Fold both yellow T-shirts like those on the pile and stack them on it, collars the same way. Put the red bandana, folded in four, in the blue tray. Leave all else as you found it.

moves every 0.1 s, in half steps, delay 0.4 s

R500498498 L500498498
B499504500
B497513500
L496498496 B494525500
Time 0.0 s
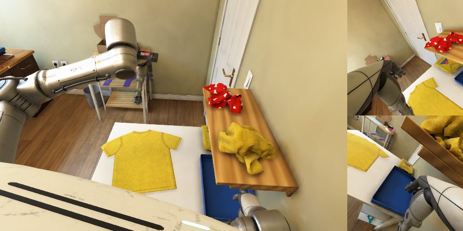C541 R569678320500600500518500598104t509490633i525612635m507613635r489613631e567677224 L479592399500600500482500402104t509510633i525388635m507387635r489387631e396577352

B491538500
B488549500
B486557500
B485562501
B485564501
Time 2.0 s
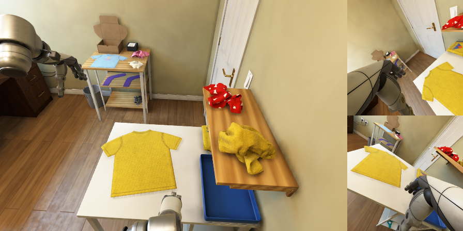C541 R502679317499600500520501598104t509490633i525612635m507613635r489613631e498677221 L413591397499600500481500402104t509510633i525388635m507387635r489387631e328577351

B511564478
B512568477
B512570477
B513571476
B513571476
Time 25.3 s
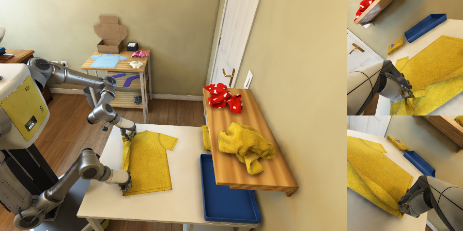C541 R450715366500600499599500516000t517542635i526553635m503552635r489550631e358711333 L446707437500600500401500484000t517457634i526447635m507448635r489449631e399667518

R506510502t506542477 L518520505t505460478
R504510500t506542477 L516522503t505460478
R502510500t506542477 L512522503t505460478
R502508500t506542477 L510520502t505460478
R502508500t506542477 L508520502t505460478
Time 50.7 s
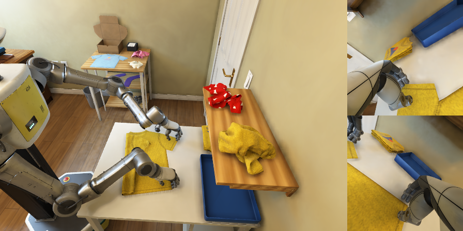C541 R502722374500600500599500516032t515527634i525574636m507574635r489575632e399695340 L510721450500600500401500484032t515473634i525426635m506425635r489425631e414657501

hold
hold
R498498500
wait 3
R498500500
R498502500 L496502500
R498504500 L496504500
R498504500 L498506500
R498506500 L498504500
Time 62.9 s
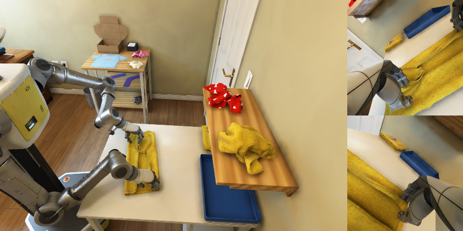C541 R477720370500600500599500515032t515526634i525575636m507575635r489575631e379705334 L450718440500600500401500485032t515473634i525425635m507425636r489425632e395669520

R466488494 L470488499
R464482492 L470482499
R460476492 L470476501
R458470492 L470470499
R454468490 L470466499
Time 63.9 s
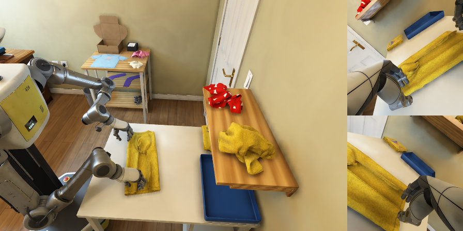C541 R461713367500600500599499515032t515526634i525575636m507575635r489575631e369708331 L435710439500600500401500484032t515473634i525425635m507425636r489425632e392671521

R462468492 L478466501
R480484495
hold
L500500500
hold
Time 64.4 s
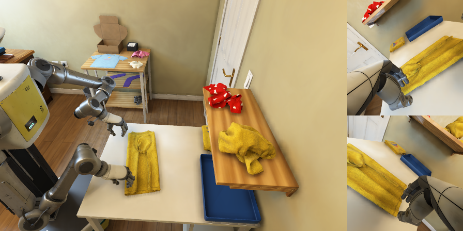C541 R448702365501600501599499515032t515526634i525575636m507575635r489575631e365709329 L428700439500600500401500484032t515473634i525426635m507425636r489425632e394669521

hold
hold
hold
L498498500
hold
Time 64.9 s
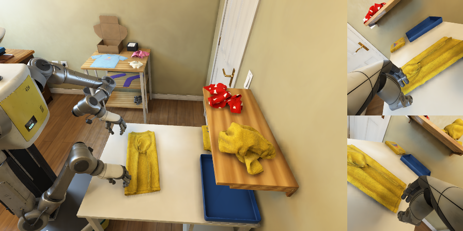C541 R446701364500600500599500515032t515526634i525575636m507575635r489575631e365709329 L426698440499600500401499484032t515473634i525426635m507425636r489425632e394669521

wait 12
Le486524491
Le469552481
Le457566470
Le461558470
hold
hold
hold
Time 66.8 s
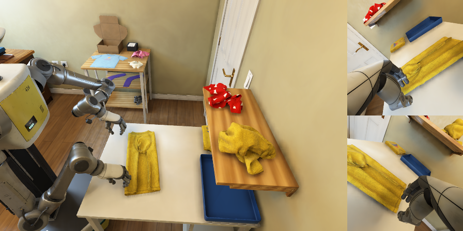C541 R446701364500600500599500515032t515526634i525575636m507575635r489575631e365709329 L427698440499600500401499485032t515473634i525426635m507425636r489425632e391674519

hold
L506500496500502500500e498508494
L527500485502510500500e499514482
R498498500 L551500474502520502500e503518468
L576500467502530502500e506522458
L594500468502536502500e504528448
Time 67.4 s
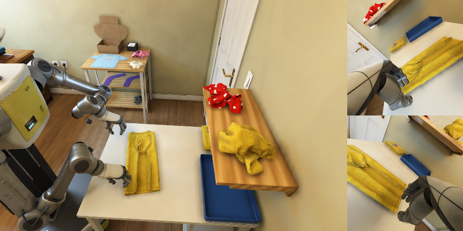C541 R446701364500600500599500515032t515526634i525575636m507575635r489575631e365709329 L426698440499600500401499485032t515473634i525426635m507425636r489425632e386682515

L605500473500540500500e503530442
L605500483498538498500e499528442
L596504492496534496500e496526446
L578506500494528494500e494522454
L556506503496520492500e493518468
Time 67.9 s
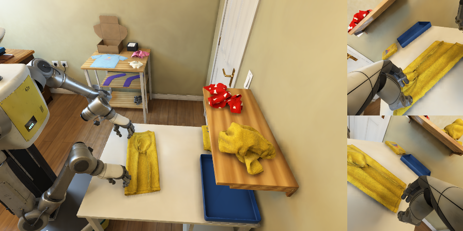C541 R446701364500600500599500515032t515526634i525575636m507575635r489575631e365709329 L442698433497600502400497504032t515473634i525426635m507425636r489425632e387687506

L530504503498512494500e495510482
L510500502
hold
hold
hold
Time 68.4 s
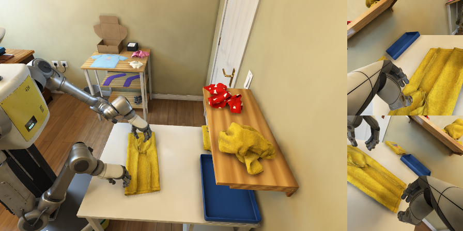C541 R446701364500600500599500515032t515526634i525575636m507575635r489575631e365709329 L463700431498600501405498531032t515473634i525426635m507425636r489425632e387692493

B500501500
B499505497
B498513494
B496522489
B494531486
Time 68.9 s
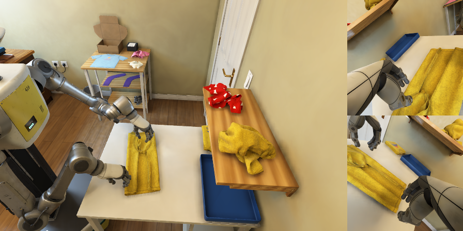C541 R446701364500600500599500515032t515526634i525575636m507575635r489575631e365709329 L466700431500600500406500534032t515473634i525426635m507425636r489425632e387693492

B493539482
B493547479
B492553475
B491559472
B490563470
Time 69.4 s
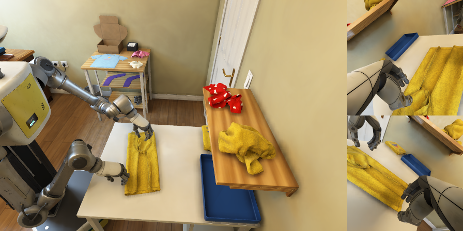C541 R443701367500600501599500513032t515526634i525575636m507575635r489575631e361709336 L465700434500600501407499536032t515473634i525426635m507425636r489425632e387693499

B489567469
B489570467
B489572466
B489572466
B489572467
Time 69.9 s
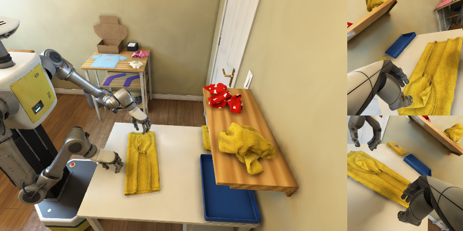C541 R432701385500600501600500503032t515526634i525575636m507575635r489575631e348709360 L460700449500600500411500545032t515473634i525426635m507425636r489425632e389693520

B490571467
B490568468
B490564470
B490560472
B491554475
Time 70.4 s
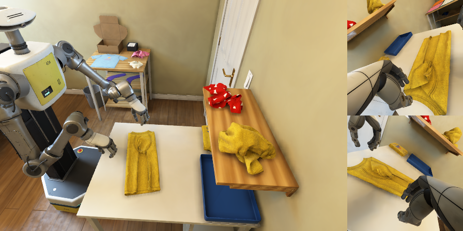C541 R420701408500600500600500491032t515526634i525575636m507575635r489575631e334709394 L456700468500600500417500555032t515473634i525426635m507425636r489425632e394693547

B492547478
B494540481
B495533484
B496524488
B497515493
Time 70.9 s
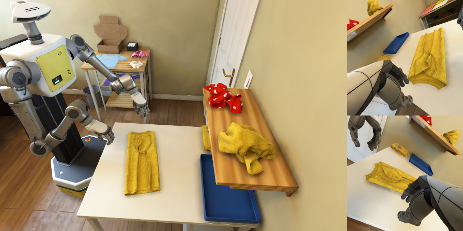C541 R413701430500600500598500480032t515526634i525575636m507575635r489575631e325709424 L454700486500600500423500564032t515473634i525426635m507425636r489425632e401693570

B499507497
B500506495
B502512487
B504522477
B507531467
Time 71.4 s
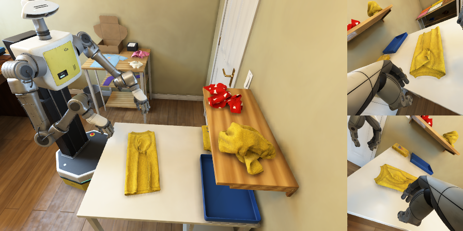C541 R410700440500600500597500475032t515526634i525575636m507575635r489575631e322709439 L455700494500600500427500568032t515473634i525426635m507425636r489425632e406693581

B509540457
B511548448
B513554441
B515559436
B516564431
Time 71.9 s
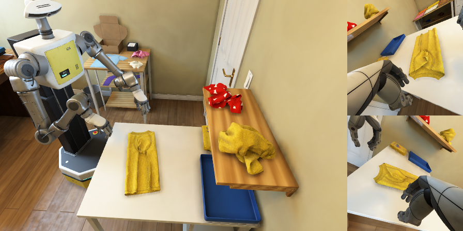C541 R408701440500600501596500471032t515526634i525575636m507575635r489575631e321709446 L455700492500600501430500571032t515473634i525426635m507425636r489425632e413693583

B517568427
B517569424
B518569424
B518569425
B517567428
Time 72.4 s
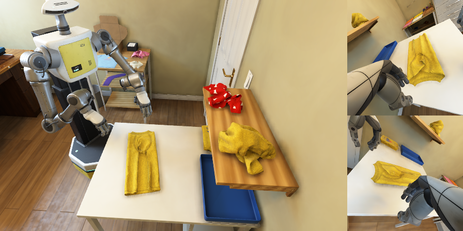C541 R403701446500600500586500450032t515526634i525575636m507575635r489575631e319709470 L461700485500600501448500585032t515473634i525426635m507425636r489425632e438693583

B515563432
B514558437
B512552443
B511545451
B509537460
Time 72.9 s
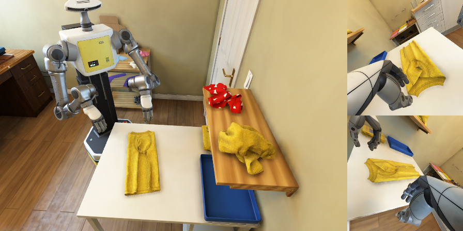C541 R399701454500600500570500428032t515526634i525575636m507575635r489575631e324709499 L465700476500600500473500596032t515473634i525426635m507425636r489425632e469693576

B506528469
B503519479
B502510490
B501506495
B501510492
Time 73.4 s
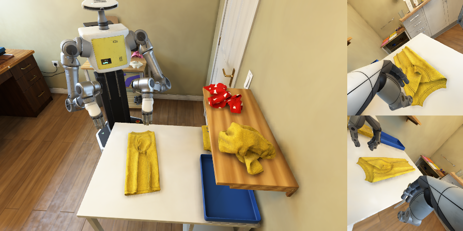C541 R397701460500600500554500416032t515526634i525575636m507575635r489575631e332709519 L467700469500600500492500600032t515473634i525426635m507425636r489425632e490693566

B501521483
B502532475
R508496506500500502500 B503542468
B504550462
B505557456
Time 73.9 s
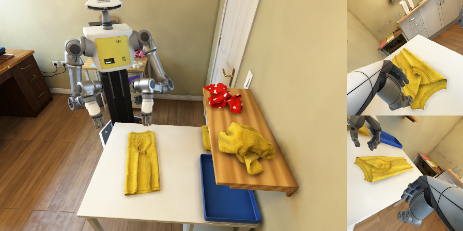C541 R396701461501600500550500413032t515526634i525575636m507575635r489575631e335709524 L466700467500600500497500600032t515473634i525426635m507425636r489425632e495693563

B506563452
B507567449
B507570446
B507571445
B507570446
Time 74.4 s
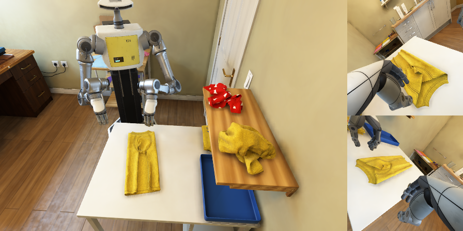C541 R401701469500600500539500408032t515526634i525575636m507575635r489575631e348709538 L471700467500600500509500600032t515473634i525426635m507425636r489425632e511693558

B507568448
B506564450
B506559454
B505552460
B504544466
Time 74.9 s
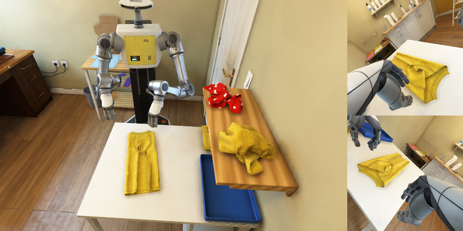C541 R411701481500600500521500402032t515526634i525575636m507575635r489575631e372709559 L479700465500600500528500596032t515473634i525426635m507425636r489425632e536693547

B502535473
B502525481
B501514489
hold
hold
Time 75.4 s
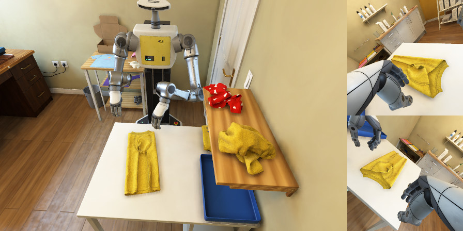C541 R421701488500600500505500400032t515526634i525575636m507575635r489575631e394709572 L485700462500600500543500590032t515473634i525426635m507425636r489425632e554693534

hold
hold
hold
hold
hold
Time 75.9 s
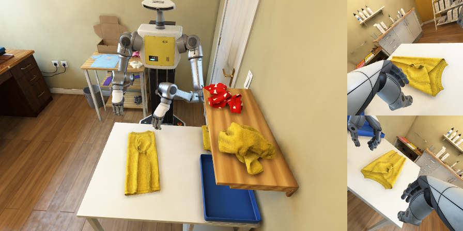C541 R423701490500600500501500400032t515526634i525575636m507575635r489575631e399709575 L486700461500600500546500589032t515473634i525426635m507425636r489425632e558693531

hold
L494506494500508500500
L489512485500518500500
L487516481500524500500
L487516481500524500500
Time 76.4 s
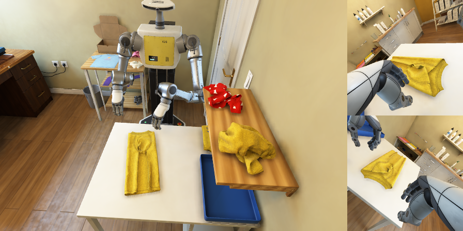C541 R422701490500600500501500400032t515526634i525575636m507575635r489575631e399709575 L486700461500600500546500589032t515473634i525426635m507425636r489425632e558693531

L485516483500524502500
L483516483498524502500
L483516483498524502500
L485516483500526500500
L485518483500526500500
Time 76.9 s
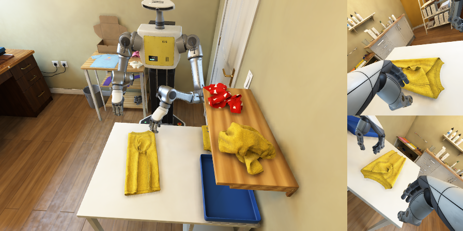C541 R422701490500600500501500400032t515526634i525575636m507575635r489575631e399709575 L483704457501600501561499579032t515473634i525426635m507425636r489425632e559690528

L483518483500526502500
L481516485500526502500
L481516487498528502500
L479516487498528502500
L481518487500524500500
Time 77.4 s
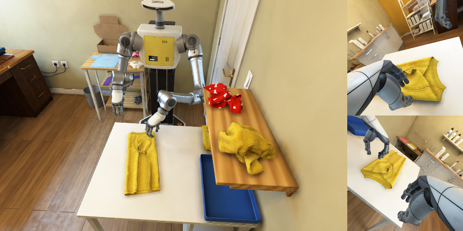C541 R422701490500600500501500400032t515526634i525575636m507575635r489575631e399709575 L479709453501600500576499565032t515473634i525426635m507425636r489425632e559686524

L478518489500514500500
L478522491500506500500
L478520491
L478516493
L478512493
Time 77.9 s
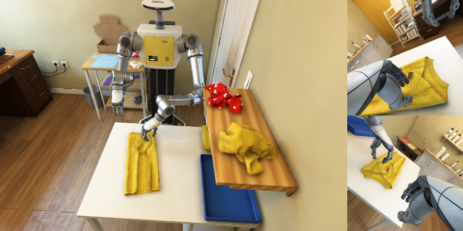C541 R422701490500600500501500400032t515526634i525575636m507575635r489575631e399709575 L473714448500600500590500544032t515473634i525426635m507425636r489425632e556682518

L478506495
L478502495
L478500497
L478498497
L478498499
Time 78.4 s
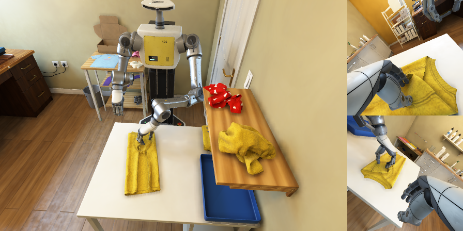C541 R422701490500600500501500400032t515526634i525575636m507575635r489575631e399709575 L467719445500600501591500542032t515473634i525426635m507425636r489425632e551681517

L478500497
L478500497
L478498497
L480500497
L478500497
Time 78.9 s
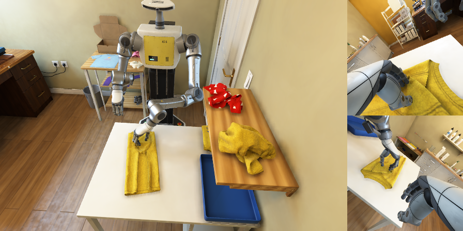C541 R422701490500600500501500400032t515526634i525575636m507575635r489575631e399709575 L461720444500600500591499542032t515473634i525426635m507425636r489425632e545680515

L476500497
L476498497
L478500495
L480500497
L482500499
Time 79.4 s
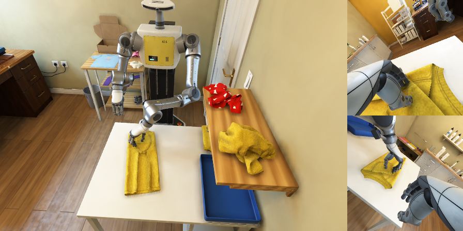C541 R422701490500600500501500400032t515526634i525575636m507575635r489575631e399709575 L455720443500600501591499542032t515473634i525426635m507425636r489425632e539678514

L484498499
L486498499
L490498500
L494498502
L496492502
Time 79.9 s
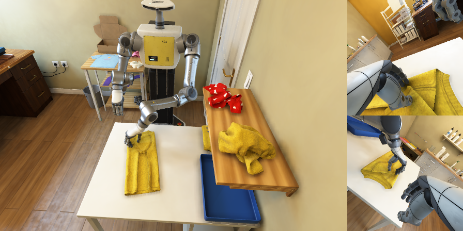C541 R422701490500600500501500400032t515526634i525575636m507575635r489575631e399709575 L449721442500600501591499542032t515473634i525426635m507425636r489425632e534676513

L496486502
L498480504
L498476504
L500472502
L502472502
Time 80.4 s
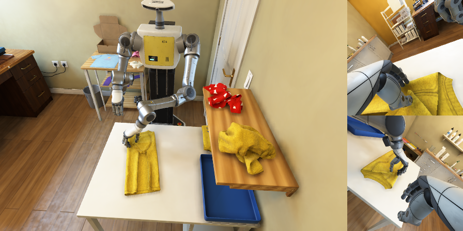C541 R422701490500600500501500400032t515526634i525575636m507575635r489575631e399709575 L446720441500600500591500542032t515473634i525426635m507425636r489425632e531675512

L502482502
hold
hold
hold
hold
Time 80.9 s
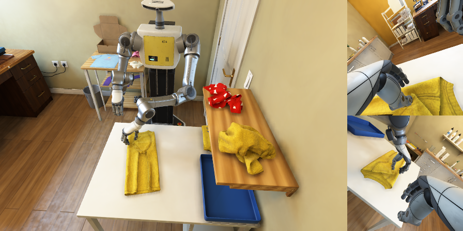C541 R422701490500600500501500400032t515526634i525575636m507575635r489575631e399709575 L446714442500600500591500542032t515473634i525426635m507425636r489425632e531674511

R506500492500496500500 L508498504500494500500
R513504481500492500500 L516498507500488500500e522504501
R517508469500488500500 L524498509500484502500e534504500
R522510463500484500500 L528498509500482502500e534508504
R524512455498480500500 L532498509500478500500e534510508
R526514451498478500500 L536498512500474500500e532516511
R529514445498478500500 L537498514500470500500
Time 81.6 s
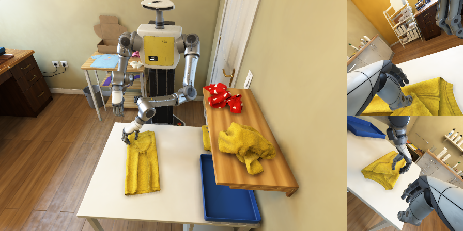C541 R423701489500600501503501400032t515526634i525575636m507575635r489575631e399709573 L446714442500600500589500545032t515473634i525426635m507425636r489425632e533674511

R531514441498476500500 L541500514500468500500
R531516439498476500500 L541498514500468500500
R531516437498476500500 L541498514500468500500
R531516437498474500500 L541498514500468498500
R531516439498474500500 L541500514500470498500
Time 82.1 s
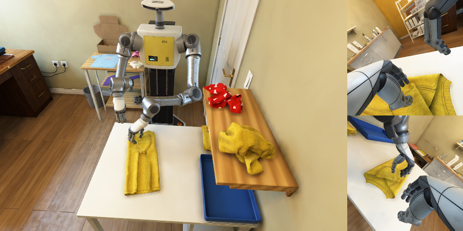C541 R429705477500600501520501402032t515526634i525575636m507575635r489575631e398706565 L454714444500600500579500562032t515473634i525426635m507425636r489425632e542679514

R531516443498476500500 L539498514500470498500
R528514447498478500500 L537498514500472500500
R524510453498480498500 L532498511500476500500
R522510459498484498500 L528500509500478500500
R518508467498486500500 L524500507500482498500
